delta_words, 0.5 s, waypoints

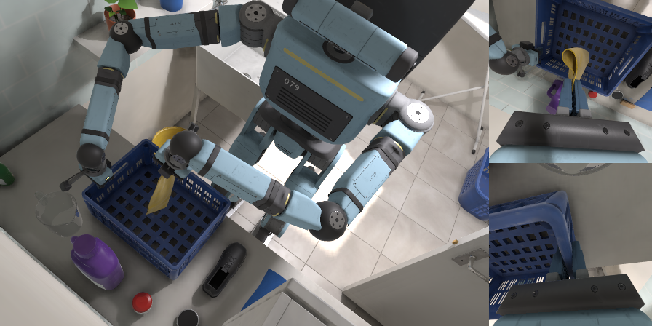R -272 1100 528, 0 100 0, -82 0 57, 10. L -42 840 461, -25 95 17, 83 30 -46, 3. Camera 2107, 17 84 51, 98 -20 0

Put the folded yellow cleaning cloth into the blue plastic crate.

R right 0 tipaway 0 close 10 L left 79 down 147 away 52 cw 6 tipleft 1 close 3
